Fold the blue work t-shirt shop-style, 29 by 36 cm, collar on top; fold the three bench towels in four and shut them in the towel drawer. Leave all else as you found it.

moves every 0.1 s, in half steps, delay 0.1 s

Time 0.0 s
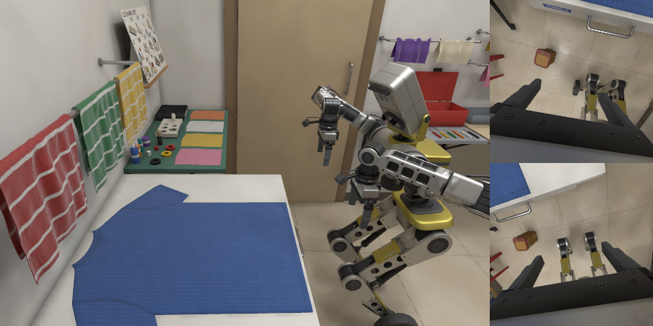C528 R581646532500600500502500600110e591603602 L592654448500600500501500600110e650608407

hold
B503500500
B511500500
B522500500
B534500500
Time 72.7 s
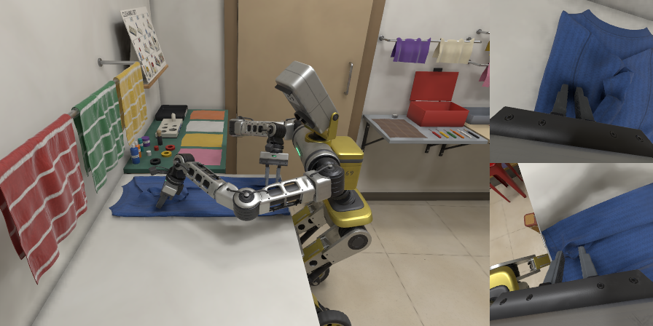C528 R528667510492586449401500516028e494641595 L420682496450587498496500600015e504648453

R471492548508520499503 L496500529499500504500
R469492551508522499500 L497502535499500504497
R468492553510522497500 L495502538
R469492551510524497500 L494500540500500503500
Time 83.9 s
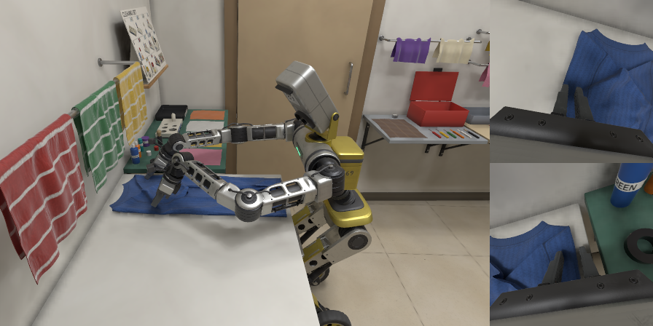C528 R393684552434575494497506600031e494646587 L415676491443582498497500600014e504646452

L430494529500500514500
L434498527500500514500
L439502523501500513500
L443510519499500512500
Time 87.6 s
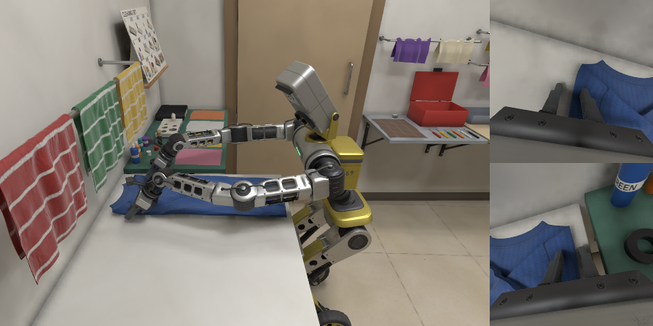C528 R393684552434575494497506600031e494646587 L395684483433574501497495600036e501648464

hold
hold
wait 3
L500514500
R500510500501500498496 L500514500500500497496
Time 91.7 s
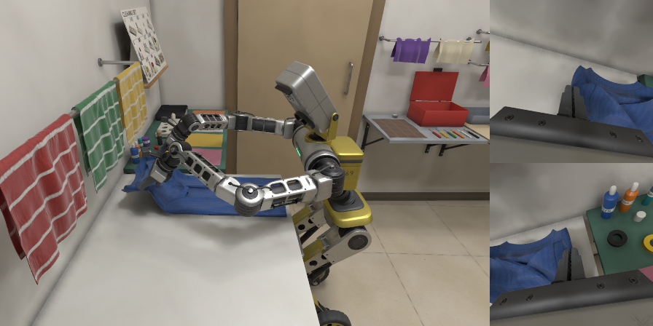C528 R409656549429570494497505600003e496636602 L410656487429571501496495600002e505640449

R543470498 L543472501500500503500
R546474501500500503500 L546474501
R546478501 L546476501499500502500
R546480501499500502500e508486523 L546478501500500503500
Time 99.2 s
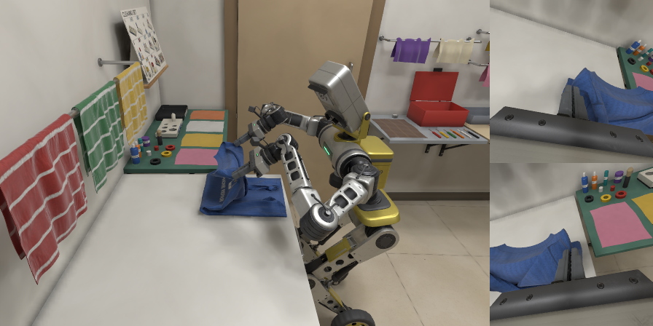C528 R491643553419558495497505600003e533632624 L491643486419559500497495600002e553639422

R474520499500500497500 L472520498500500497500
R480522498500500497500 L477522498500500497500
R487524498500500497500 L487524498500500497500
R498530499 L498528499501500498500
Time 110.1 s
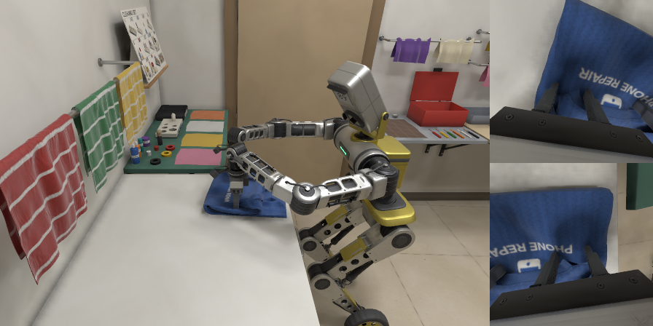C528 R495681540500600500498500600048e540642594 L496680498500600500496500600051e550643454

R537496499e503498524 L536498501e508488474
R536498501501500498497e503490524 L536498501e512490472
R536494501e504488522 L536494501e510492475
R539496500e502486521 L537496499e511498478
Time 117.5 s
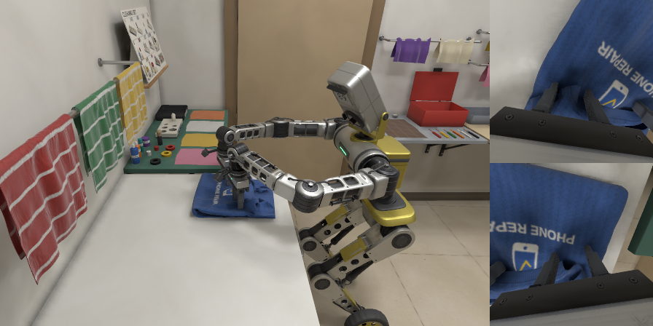C528 R483678537500600500465500594048e540635580 L496678497500600501465500594050e550638451

R500472500500490500500 L500474497498518499500
R500480503500484500500 L500480497500526500500
R502486504500480500500 L501486496500530500500
R504486505500478500500 L500486493500532500500
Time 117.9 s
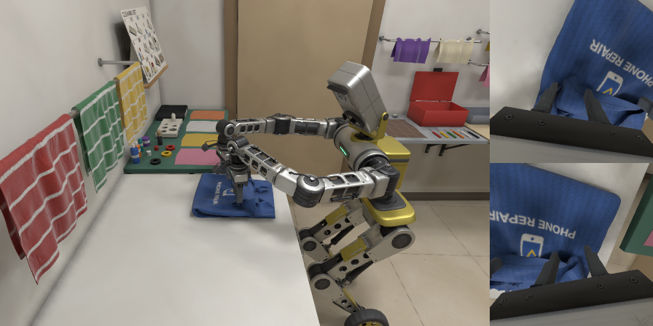C528 R483672537500600500454500589048e541630579 L496672496500600500482500598050e551633451

R505488506500478500503 L499486494500534500500
R507490507500478500500 L500488493500534500500
R507490507500480500500 L500492493500532500500
R507490507500480500500 L501494496499532502500
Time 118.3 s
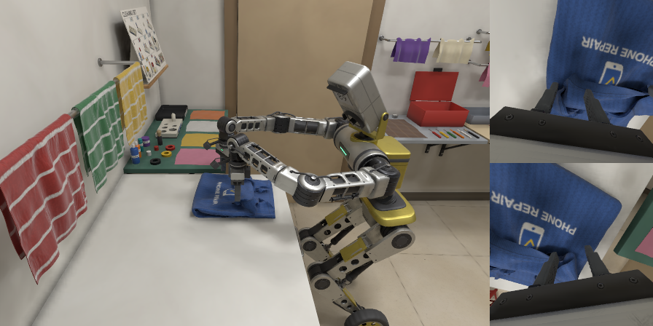C528 R484670539500600499442500581051e540629581 L496669495500600500505500600050e551632451

R507492507501478498500 L501494496499532502500
R507494507501478498500 L501494496500532500500
R507496505500480500500 L499494494500532500500
R505498503500480500500 L499496494498534499500
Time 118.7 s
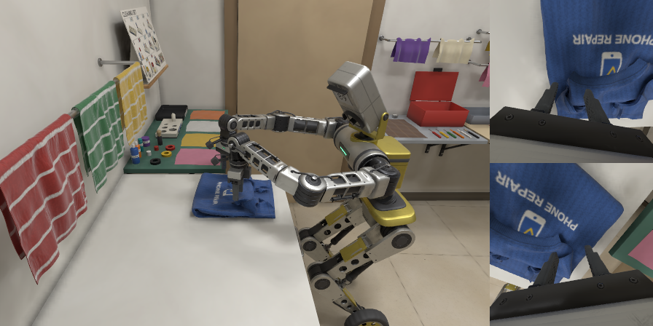C528 R486668540500600500430500571051e540629584 L496668494500600500529500596050e551632450

R506498502500478500500 L500498497498534499500
R504500501500478500500 L500500500500532500500
R504500501500478500500 L502500501500532500500e502494497
R504500501500478500500 L500500500500532500500
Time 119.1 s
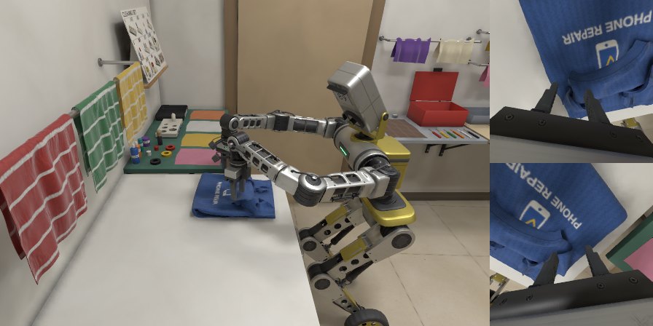C528 R487668540500600500419500559051e540629586 L496667493500600500552500586050e551631451

R504500501500478500500 L500500500500532500500
R504502498500478500500 L500502500500532500500
R504502498500480500500 L502500501500532500500
R504500498500480500500 L500500503500534500500
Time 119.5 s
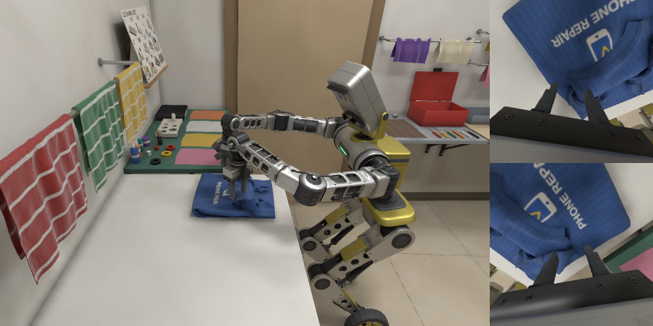C528 R488668540500600500410500544051e540629587 L496667493500600499571500570050e551631450

R506500499500478500500 L500500503500534500500
R504500498500478500500 L500502503500532500500
R504502498500478500500 L502500504500532500500
R505502496500478500500 L502500504500532500500
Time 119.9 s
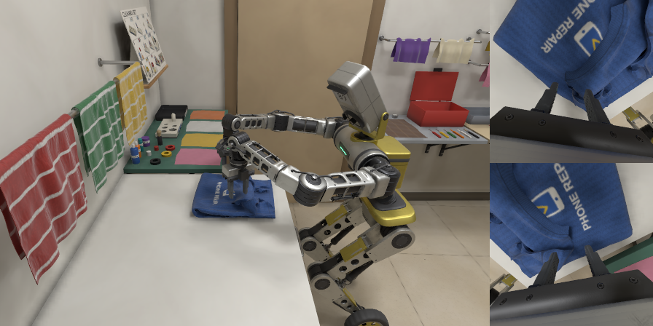C528 R489668540500600500404500529051e540629588 L497668494500600500586500550050e551631450

R503500495500478500500 L502500504500532500500
R503500495500478500500 L501502506500532500500
R503500495500478500500 L501502506498534499500
R503502495500478500500 L501502506498534499500
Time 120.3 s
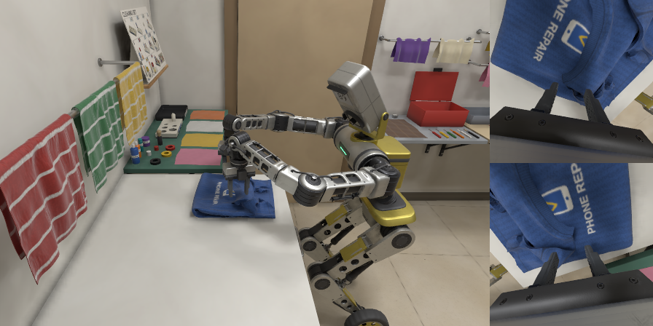C528 R489668539500600500401500513051e540630588 L497668495500600500596500527050e551631451

R503502495500480500500 L501502506500532500500e498494503
R502502494500484500500 L501502506500524500500
R501500496500488500500 L500500503500518500500
L500500503
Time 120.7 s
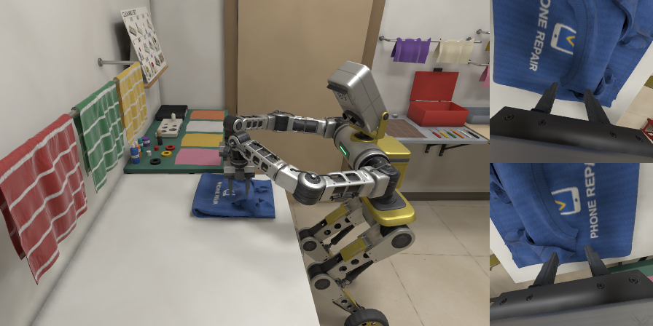C528 R490668538500600500400500498051e540630587 L497668496500600499600500505050e551631451

R500500500500498500500
hold
hold
R501506496 L494506501
R500514493500500500496 L487514501500500500497
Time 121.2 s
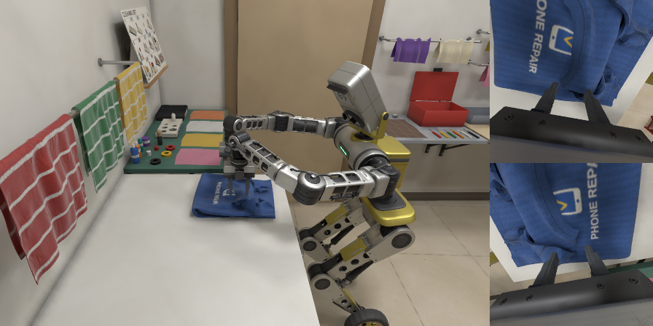C528 R490668538500600500400500497051e540630587 L497668496500600499600500504050e551631452

R498522489 L482524502
R496528488e500508490 L482530502502502501500
R499530492e497506493 L487532501
R500530497 L492530501
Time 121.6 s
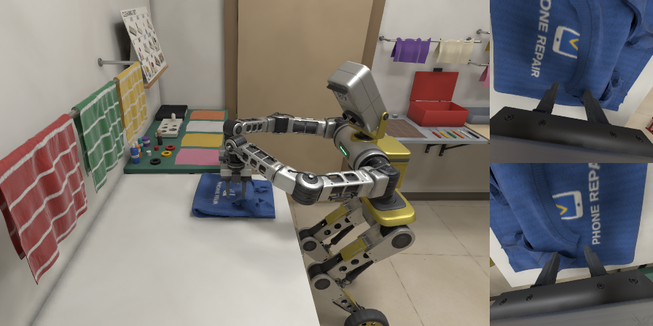C528 R490674535500600500400500497047e540632585 L494674497500600500600500503047e550634454

R500530500500500500500 L496530502
R500532500 L500532500
R500526500 L501526498
R500522500 L500522500501500498497
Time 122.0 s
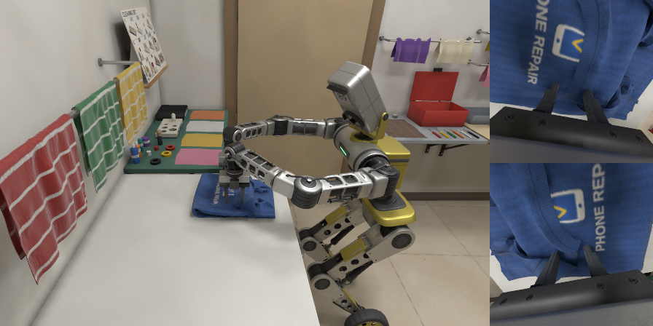C528 R490679535500600500400500497047e540635586 L493679497500600500600500503047e550636454

R500516500500500500497 L500518500501500498509
R500512500500500500509 L500514500500500500500
R500508500 L500508500
L500508500
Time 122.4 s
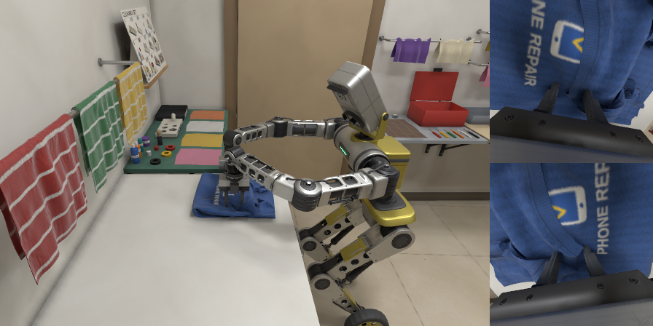C528 R490683535500600500400500497044e540637586 L493683497500600500600500503046e550638453

R498506499
hold
hold
R500504500
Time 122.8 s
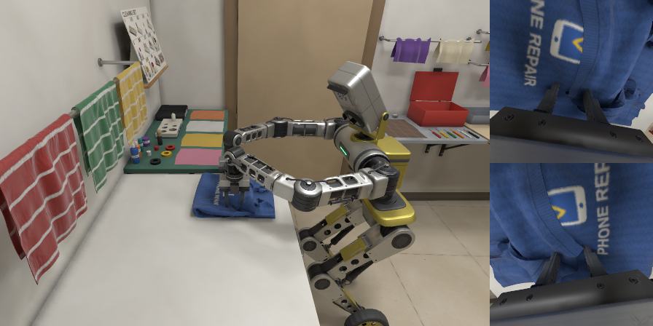C528 R490683535500600500400500497046e540637586 L493683497500600500600500503046e550638453

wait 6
L500504500
R500504500500500500495 L500502500500500500495
R502504501 L503504500
R504504501500500500495 L506504499500500500490
R506504499 L506504499
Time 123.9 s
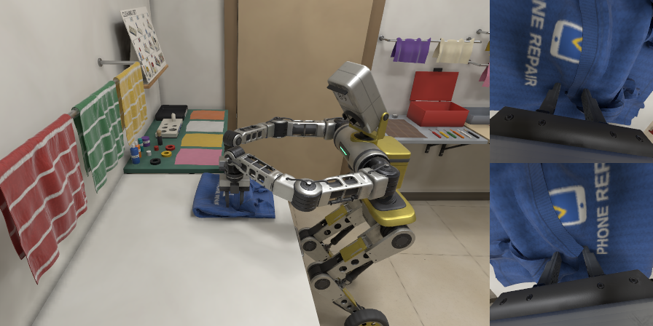C528 R490683535500600500400500497041e540637586 L493683497500600500600500503041e550638453

R506504499500500500494 L506504499500500500496
R507504500 L507504500
R507504500500500500495 L507504500500500500494
R507504500 L507504500
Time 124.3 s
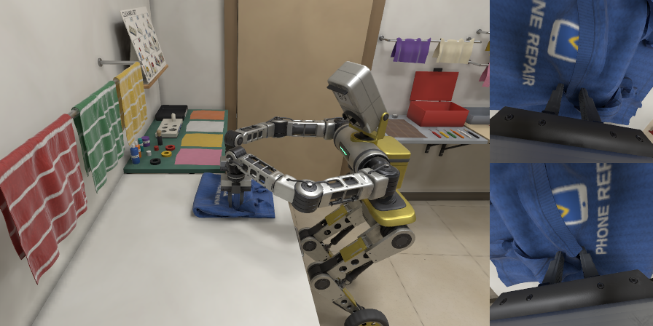C528 R491683535500600500400500497030e540637588 L494683497500600501600500503031e550639452

R506504502500500500495 L506504499500500500495
R507504500 L507504500
R506504499501500498494 L507504500500500500494
R507504500 L507504500
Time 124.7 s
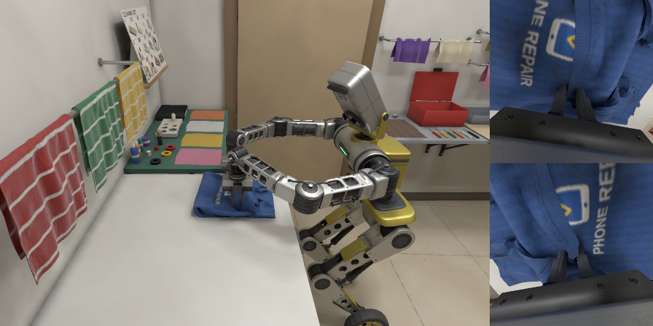C528 R492683535499600500400499497020e540637589 L496683497499600501600500503020e551639451

R507504500500500500493 L506504499498500499493
R510504500498500499493 L509504501498500499493
R510506500 L510504500e504496491
hold
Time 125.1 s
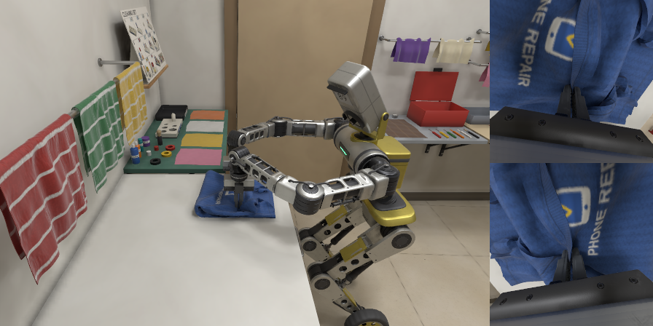C528 R494683535500600500400500497006e540638590 L497683497500600500600500503005e551639450

hold
R502504501
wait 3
R500498500 L500498500
R500492500 L500490500
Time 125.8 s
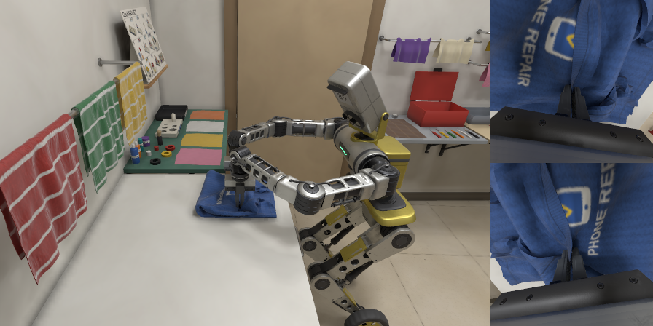C528 R495683535500600500400500497006e540638591 L498683497500600500600500503005e551638449

R500484500 L500482500501500498500
R500476500 L500476500
R501472498 L500472500500500500495
R503472500502500501495 L502472501
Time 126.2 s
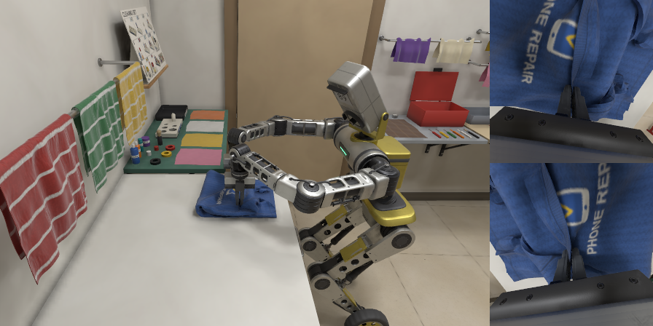C528 R495680535501600500400501497006e540636590 L498679497500600501600500503005e551637450

R506474502 L503474502
R509476501 L506476502
R509480501 L507480500
R506484502 L504486501
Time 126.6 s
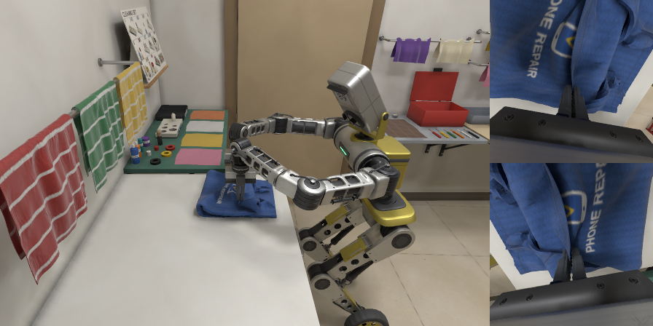C528 R496673535500600501400500497004e540633590 L499673497500600500600500503003e551634450

L503492500
R500498500
hold
hold
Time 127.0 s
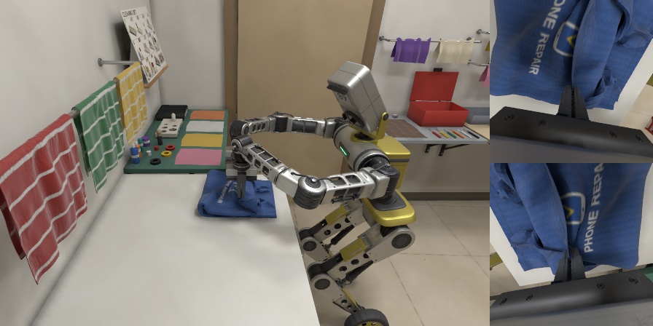C528 R497672536500600501400500497004e540632591 L499671497500600500600500503003e551633450

hold
hold
R500500500500500500510
R498500499
hold
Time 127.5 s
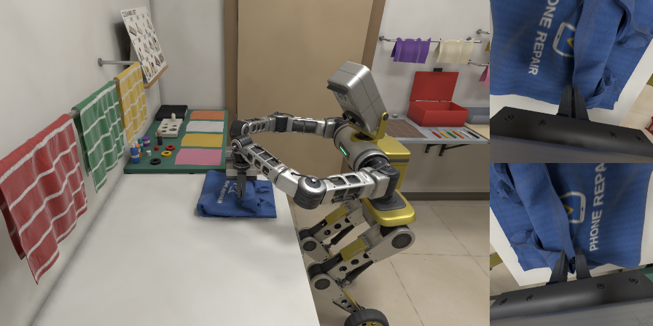C528 R496672535500600501400500497014e540632591 L499671497500600500600500503003e551633450

hold
hold
hold
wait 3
R499500502500500500493
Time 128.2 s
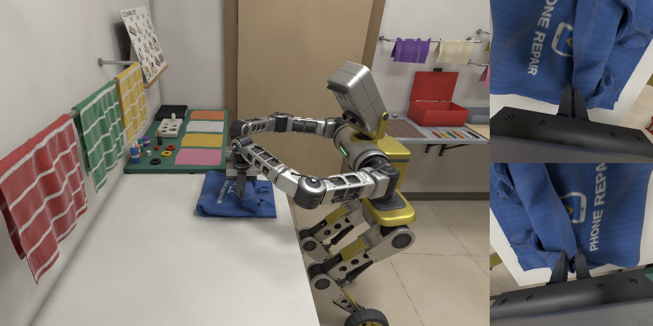C528 R496672535500600501400500497014e540632590 L499672497500600500600500503003e551633450

R499498502500500500493
R500498500
hold
hold
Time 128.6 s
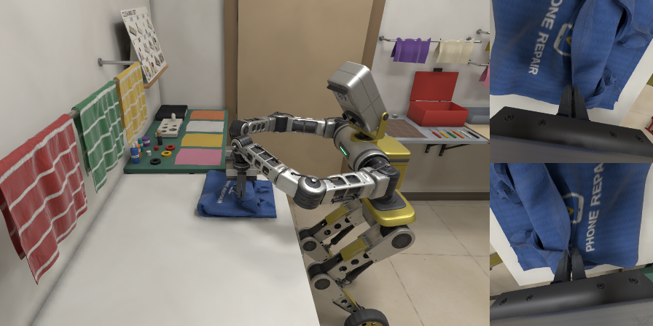C528 R496672535500600501400500497005e540632590 L499672497500600500600500503003e551633450

hold
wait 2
R506492502499500502500 L503494502
R512482504498500503500 L509486501500500503500
R519474504498500506500 L516478502500500507500
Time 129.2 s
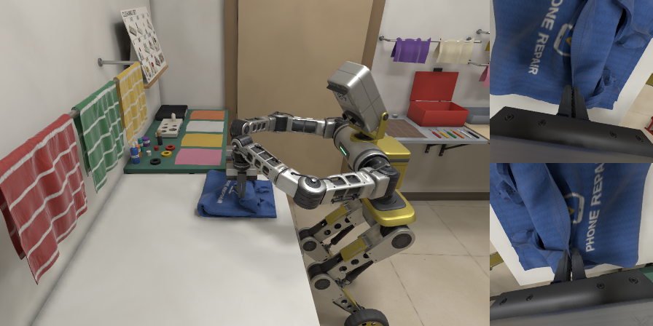C528 R497670536499600500400499497005e540632591 L500671498500600500600500503003e551633450

R528470502500500507500e503482524 L520474502500500507500
R532472503500500507500e505480528 L527476504500500507500
R534476504499500509500e505478531 L529480504499500509500e514478476
R539482503499500509500e507474532 L532484503499500509500e520468472
